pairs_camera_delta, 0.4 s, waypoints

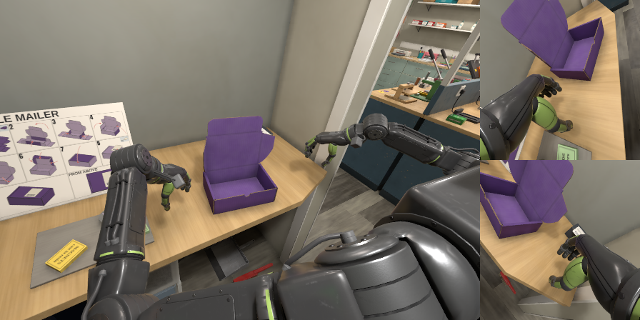R 285 -5 840, -21 74 64, -77 -52 36, 51, tips 15 14 124, 21 80 125, 4 79 125, -12 80 121, -28 82 109. L -187 109 661, -8 79 60, -41 52 -75, 70, tips 15 -4 124, 21 -90 126, 4 -90 125, -12 -90 122, -27 -91 108. Base. Camera 1454, 10 -81 -58

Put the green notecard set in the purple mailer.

R: position x=+0 y=+0 z=+0 grip=-1 thumb thumb_x=+0 thumb_y=+0 thumb_z=+0 index index_x=+0 index_y=+0 index_z=+0 middle middle_x=+0 middle_y=+0 middle_z=+0 ring ring_x=+0 ring_y=+0 ring_z=+0 little little_x=+0 little_y=-1 little_z=+0 | L: position x=-31 y=+13 z=-8 rotation rx=+1.9 ry=-20.1 rz=-14.5 grip=+1 thumb thumb_x=+0 thumb_y=+0 thumb_z=+0 index index_x=+0 index_y=+0 index_z=+0 middle middle_x=+0 middle_y=+0 middle_z=+0 ring ring_x=+0 ring_y=+1 ring_z=+0 little little_x=+0 little_y=+0 little_z=+0 | base forward=+0 left=+0 turn_left=+0.0
